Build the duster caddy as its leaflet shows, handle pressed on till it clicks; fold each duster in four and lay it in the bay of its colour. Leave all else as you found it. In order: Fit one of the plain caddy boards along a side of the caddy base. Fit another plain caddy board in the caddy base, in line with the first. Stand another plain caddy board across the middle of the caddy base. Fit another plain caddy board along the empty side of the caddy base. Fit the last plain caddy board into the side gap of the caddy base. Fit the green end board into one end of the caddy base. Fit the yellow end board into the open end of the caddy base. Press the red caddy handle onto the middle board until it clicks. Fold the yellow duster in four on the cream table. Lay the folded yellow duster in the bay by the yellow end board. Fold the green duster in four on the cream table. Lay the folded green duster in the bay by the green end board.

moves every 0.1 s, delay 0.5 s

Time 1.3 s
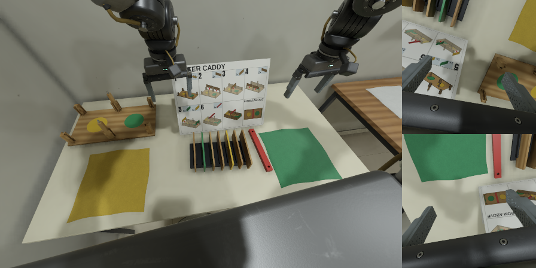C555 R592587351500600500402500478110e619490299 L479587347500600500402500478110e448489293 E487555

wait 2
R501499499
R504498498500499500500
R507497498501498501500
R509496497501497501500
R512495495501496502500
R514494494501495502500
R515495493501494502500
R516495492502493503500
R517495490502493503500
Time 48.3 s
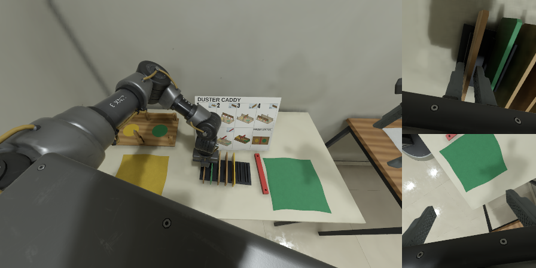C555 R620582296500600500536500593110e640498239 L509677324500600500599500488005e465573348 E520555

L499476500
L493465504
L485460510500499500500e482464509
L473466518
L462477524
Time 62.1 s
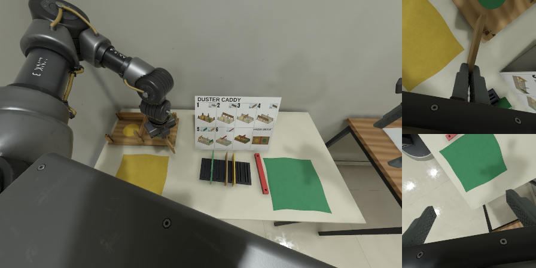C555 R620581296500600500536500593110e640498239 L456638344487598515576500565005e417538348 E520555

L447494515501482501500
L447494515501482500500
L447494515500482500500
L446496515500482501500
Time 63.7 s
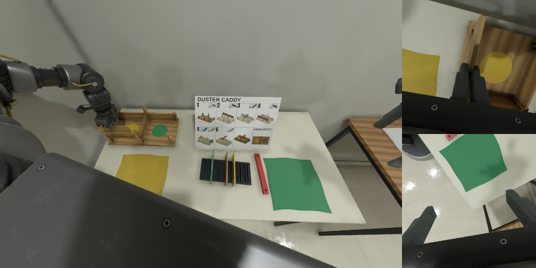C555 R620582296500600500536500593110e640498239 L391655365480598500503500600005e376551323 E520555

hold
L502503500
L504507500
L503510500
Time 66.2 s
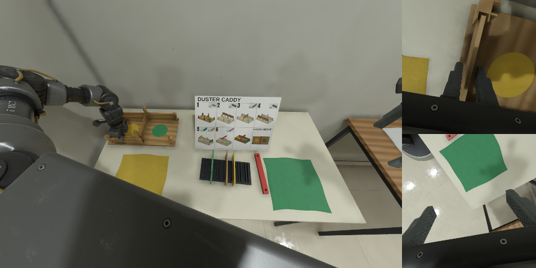C555 R620581296500600500535500593110e640498239 L393676365479598500504500600024e383564329 E520555

L502454499500501500500
L508451497500503500500
L518453494500506499500
L532465491499510499500
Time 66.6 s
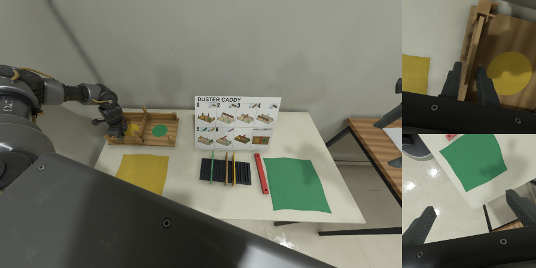C555 R620582296500600500536500593110e640498239 L393673365479598500504500600024e383563329 E520555

L544481488499514499500e509491510
L551495486499517498500e517495517
L553503485499517498500
L553507484498517498500
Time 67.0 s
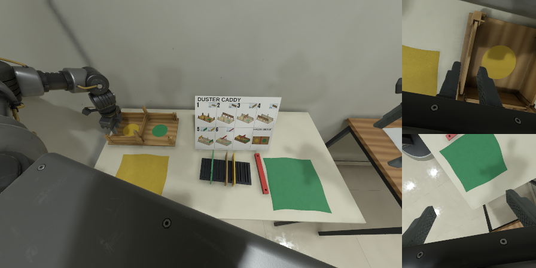C555 R620581296500600500536500593110e640498239 L396653364480598502507499600027e377555324 E520555

L554507485498518498500
L553507485499517497500
L553507485499517497500e535504523
L553507483498518498500e541503524
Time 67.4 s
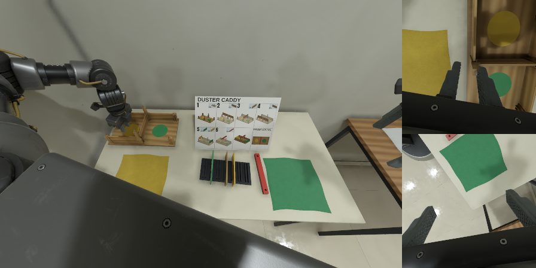C555 R620582296500600500536500593110e640498239 L417647358483598506531500595027e381551329 E520555

L553506484498517498500e547497524
L553506484498517498500e548497522
L553506485499517498500
L553507484499517498500
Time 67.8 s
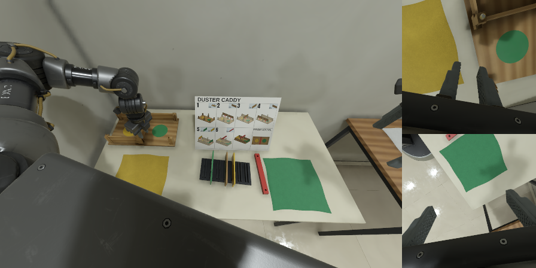C555 R620582296500600500536500593110e640498239 L437650352488599508552500586027e391554337 E520555

L552506484498517498500
L551506484498518499500
L552507484498518499500e552506506
L552506484498517499500
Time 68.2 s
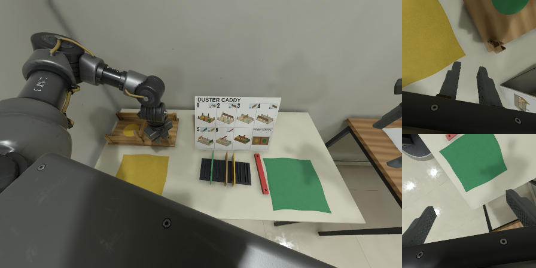C555 R620582296500600500536500593110e640498239 L463653344492599508574500567027e417554348 E520555

L552506484498517499500
L552506484498517499500
L552506484498517499500
L552506484498517499500e550506490
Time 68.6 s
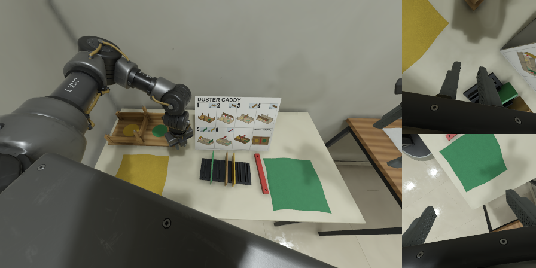C555 R620582296500600500536500593110e640498239 L486656337496600507589500545027e439558352 E520555

L551507483498517499500e548504488
L551506484498517499500
L550507484498517499500
L537511488498512500500
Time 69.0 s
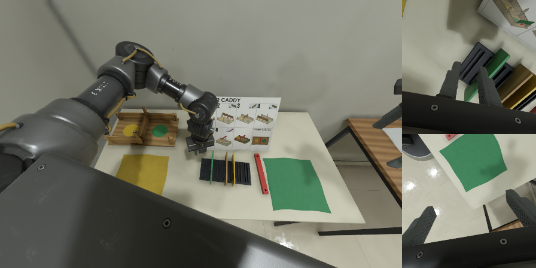C555 R620582296500600500536500593110e640498239 L505659331498600505597501524027e456561351 E520555

L520515494499507500500
L508511498
hold
hold
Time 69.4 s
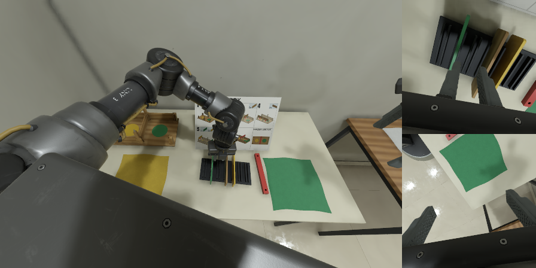C555 R620582296500600500536500593110e640498239 L528661324500600501600500498027e477563346 E520555

L500500500
L501501500
L500508499
L499515499
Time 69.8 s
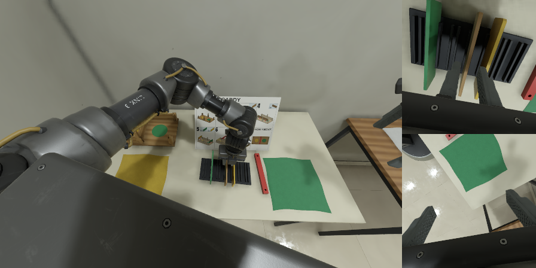C555 R620582296500600500536500593110e640498239 L536666321499600500599501489027e487567341 E520555

L498519499500501500500
L498519500
L499517499
L500514500
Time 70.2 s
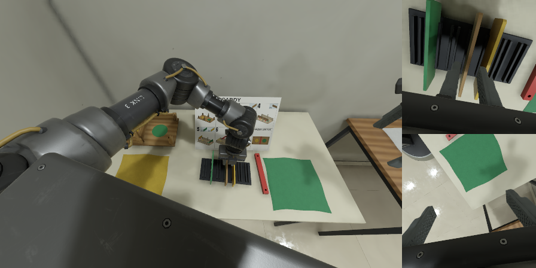C555 R620582296500600500536500593110e640498239 L536667321500600500599500489027e487568341 E520555

L500509500
hold
hold
L500500500500500499473
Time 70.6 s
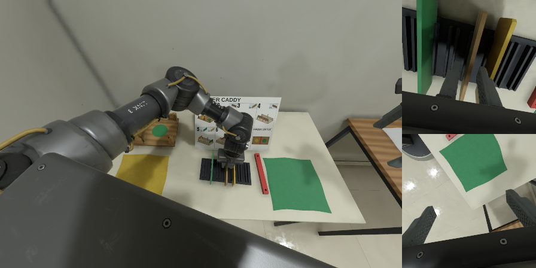C555 R620582296500600500536500593110e640498239 L536674321500600500599500488027e487572339 E520555

hold
hold
hold
L500497500
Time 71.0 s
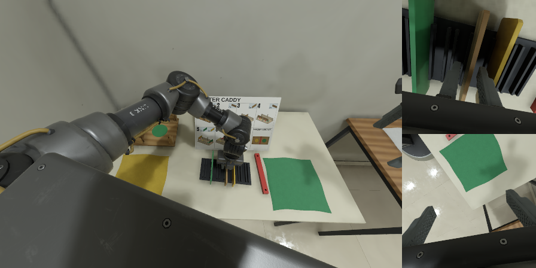C555 R620582296500600500536500593110e640498239 L535677321500600500599500488027e487575338 E520555

L500486500
L499474500
L496461501500502500500e496469509
L490453504500504501500
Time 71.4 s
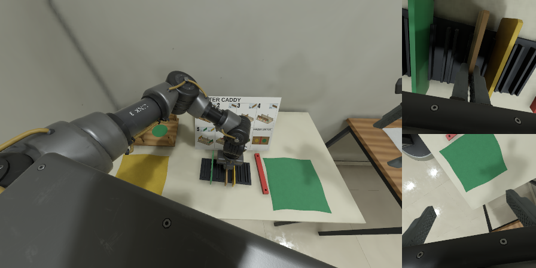C555 R620582296500600500536500593110e640498239 L536677321500600500599500488005e487575338 E520555

L478458510500509501500
L467469514500515500500
L460483517499518500500
L457494519499519501500
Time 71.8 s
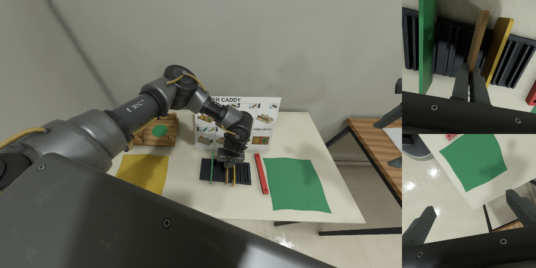C555 R620582296500600500536500593110e640498239 L535667321501600500599499487005e486568341 E520555

L457500519500519501500
L459501518500519500500
L459500518500519500500e458491507
L459500518500518500500e460490505
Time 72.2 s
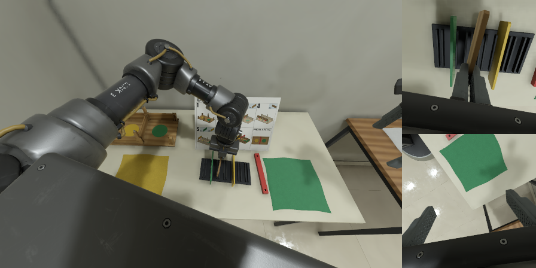C555 R620582296500600500536500593110e640498239 L523654327501600501595500468005e473556348 E520555

L458500518500518500500
L458500518500519500500
L458501519500519501500
L458500519500519501500
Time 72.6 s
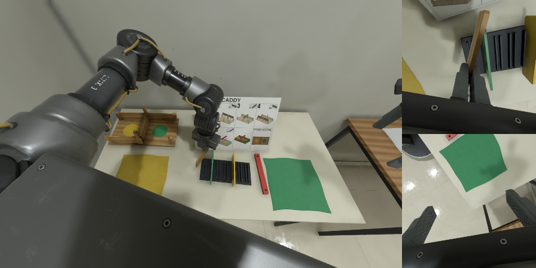C555 R620582296500600500536500593110e640498239 L507654333500600500584500445005e460554351 E520555

L459500518500519500500
L458500518500519500500e455502492
L458500518500519500500e456502490
L458501518500519500500
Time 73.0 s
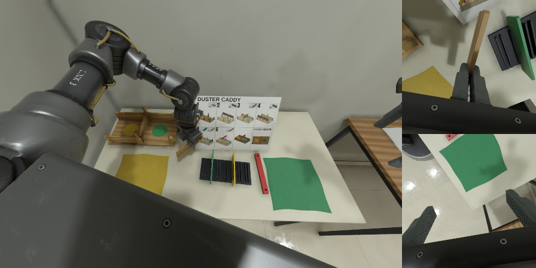C555 R620581296500600500536500593110e640498239 L487653343500600500563500422005e438549352 E520555

L458501519500519500500e461502487
L459500519500519500500e462505486
L459500518501519500500
L460501517501518501500
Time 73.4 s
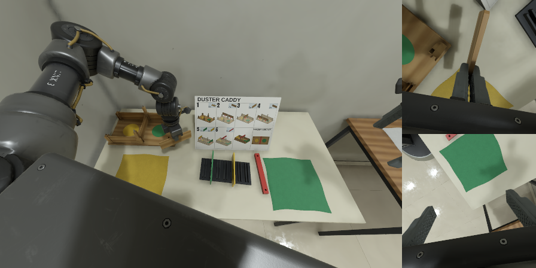C555 R620582296500600500536500593110e640498239 L469654351500600500539500408005e419550349 E520555

L468507512500513501500
L478512508500508500500e486513492
L490510504500504500500
hold
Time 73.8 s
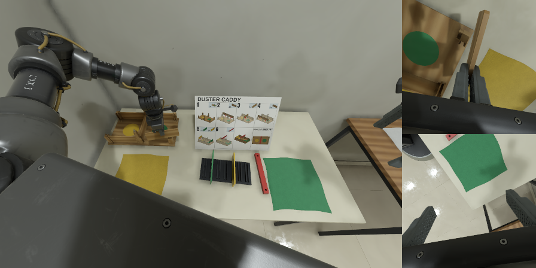C555 R620582296500600500536500593110e640498239 L451654359500600500511500401005e403550343 E520555

hold
hold
hold
L499500500
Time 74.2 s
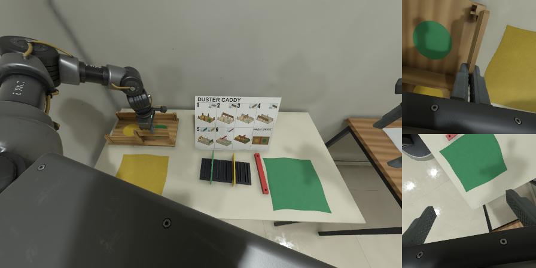C555 R620582296500600500536500593110e640498239 L441658363500600500497500400005e397554340 E520555

L499503500
L499508500500501500500
L500510500
L500510499
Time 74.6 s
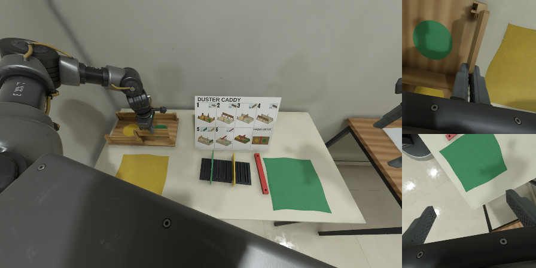C555 R620582296500600500536500593110e640498239 L441658363500600500497500400005e397553340 E520555

L500509500
L500509500
L501508500
L502505500
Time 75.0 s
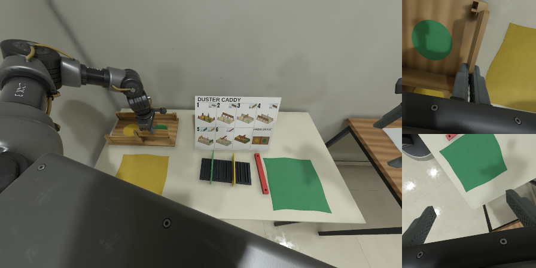C555 R620582296500600500536500593110e640498239 L441660363500600500496500400005e397555340 E520555

hold
hold
hold
L502509500
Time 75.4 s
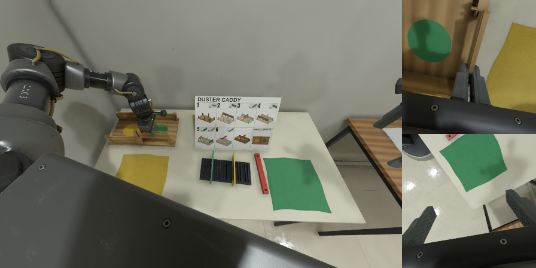C555 R620582296500600500536500593110e640498239 L441664363499600500496500400005e398557341 E520555

L503519500
L503524500500500499500
L504522500
L504518500
L503512500500500499519
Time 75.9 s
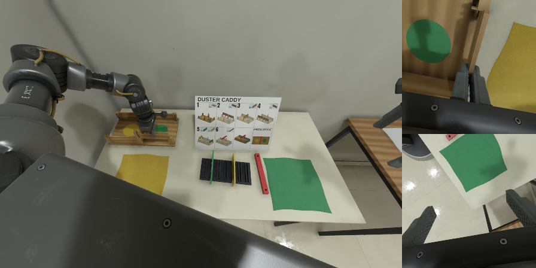C555 R620582296500600500536500593110e640498239 L441665363499600500496500400005e399558341 E520555

L503506500
hold
hold
L499498500
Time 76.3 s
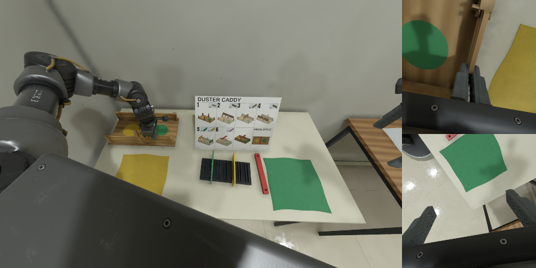C555 R620582296500600500536500593110e640498239 L441674363500600500496500400005e402564341 E520555

L499487500
L501476499500499500504
L509472495500495500500
L518476490500490500500
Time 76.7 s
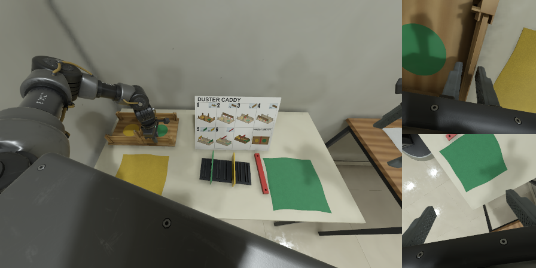C555 R620582296500600500536500593110e640498239 L441677363500600500496500400024e402565341 E520555

L526485487500486500500
L531494484500483500500
L532499483499482501500e524503511
L533499483499482500500e526503511
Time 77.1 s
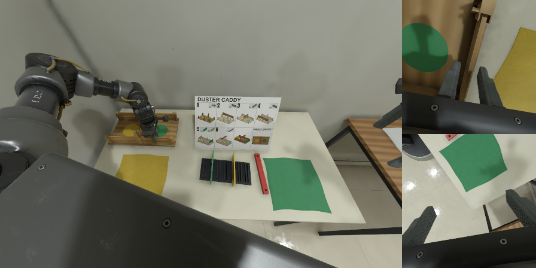C555 R620582296500600500536500593110e640498239 L442670363501600500498500400028e400561341 E520555

L532499484500482500500
L532499483500482500500
L533498483500482500500
L533498484500482500500
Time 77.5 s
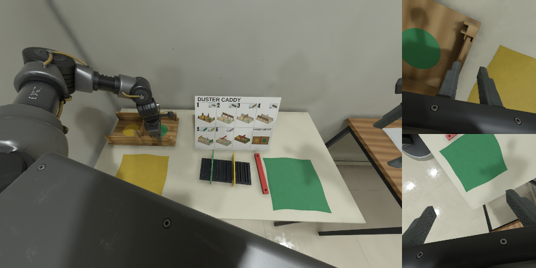C555 R620582296500600500536500593110e640498239 L453665357501600501520500402028e406560344 E520555

L532499483500482500500
L532499483500482500500
L532499484500482500500
L532498483500482500500
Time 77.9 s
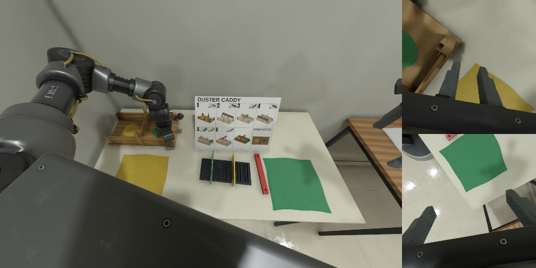C555 R620582296500600500536500593110e640498239 L467664349500600500545500411028e417563348 E520555

L532498483500482500500e535504503
L532499484500482500500e535503502
L533499484500482500500e535503501
L532499483500482500500e535504499
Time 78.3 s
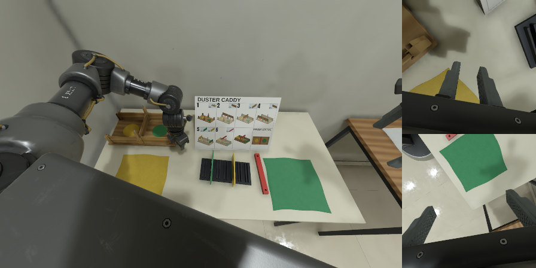C555 R620582296500600500536500593110e640498239 L480664343500600501565500424028e427566350 E520555

L533498483500482500500e537497499
L532498483500482500500e539495497
L532498483500482500500e536499495
L531500484500483500500e534499494
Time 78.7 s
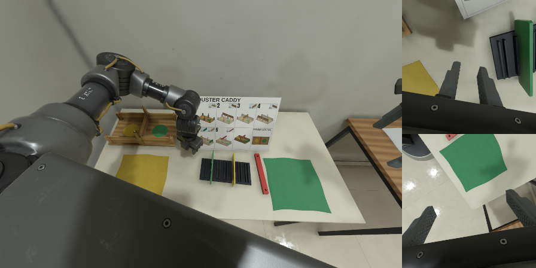C555 R620582296500600500536500593110e640498239 L494663336500600501583501444028e442568351 E520555

L523507488500487500500e529498494
L514512493500492500500e519502495
L506509497
L501503499500499499500
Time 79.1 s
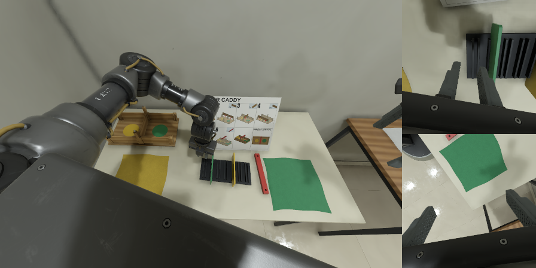C555 R620582296500600500536500593110e640498239 L507662329500600501595500468028e458567350 E520555

hold
hold
L499508499
L499516499
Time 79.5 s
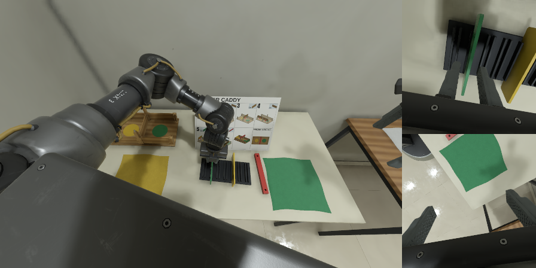C555 R620582296500600500536500593110e640498239 L518666323499600500599501488028e470568347 E520555

L499519500
L500519500499500500500
L499517500
L499514500
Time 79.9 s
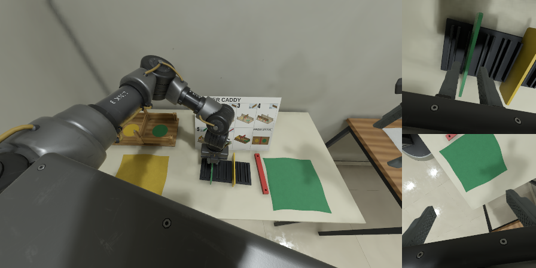C555 R620582296500600500536500593110e640498239 L518666323500600501599500488028e470569347 E520555

L500509500
hold
hold
L500499500501500500472
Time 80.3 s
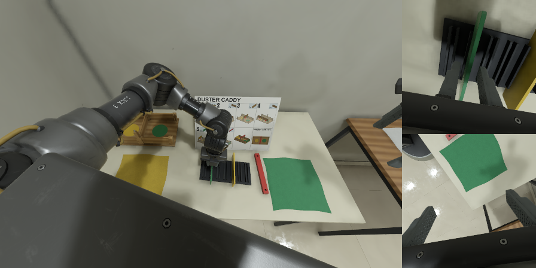C555 R620582296500600500536500593110e640498239 L518673323500600500599500488028e470574346 E520555

hold
L500500500500500500500
hold
hold
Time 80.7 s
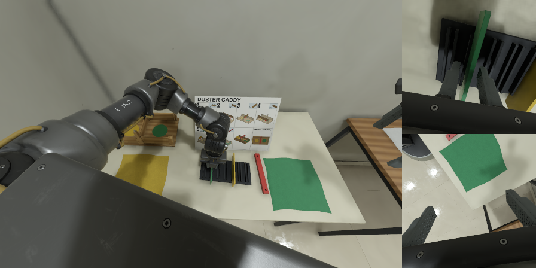C555 R620582296500600500536500593110e640498239 L518678323500600500599500488028e470577345 E520555

hold
L499498500
L499488500
L499475500
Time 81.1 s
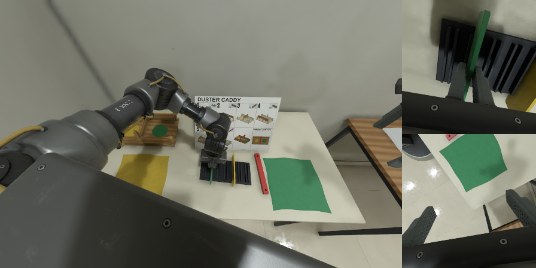C555 R620582296500600500536500593110e640498239 L518677323500600500599500488006e470577345 E520555

L496462501
L491455504
L479459511e477466511
L466467518499499500500e464468511
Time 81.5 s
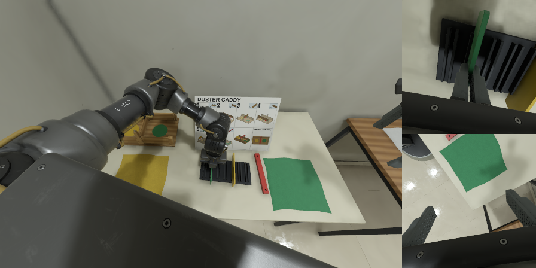C555 R620582296500600500536500593110e640498239 L518677323500600500599500488005e470577345 E520555

L457482523e452480509
L453493526500498500500
L453499528
L455500530500499501500
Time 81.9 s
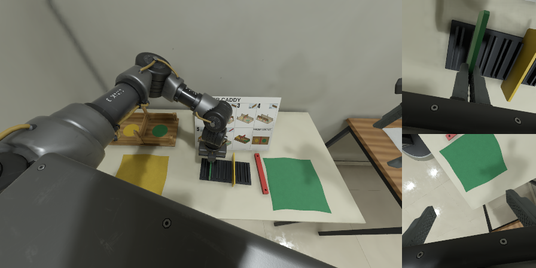C555 R620582296500600500536500593110e640498239 L515660324500600500599500488005e467567348 E520555

L459500534500498501500
L463500538
L466501543501498500500
L470501545e476494495
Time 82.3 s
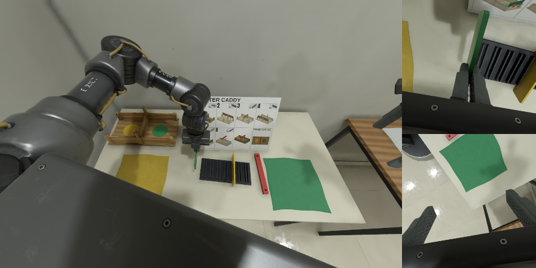C555 R620582296500600500536500593110e640498239 L494654336500600500600500491005e443557352 E520555

L474501548500499500500e486494497
L477500550500498500500e493494498
L479500550e499498500
L482500547501499500500
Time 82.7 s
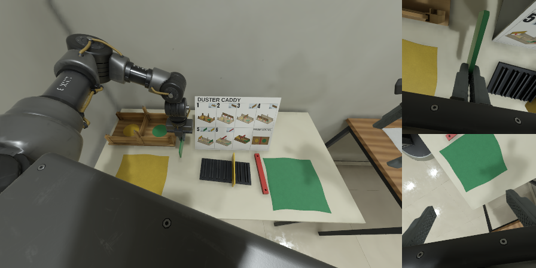C555 R620582296500600500536500593110e640498239 L478654353500600500600500493005e425556351 E520555

L486508536501499500500
L492513521
L496510510
hold
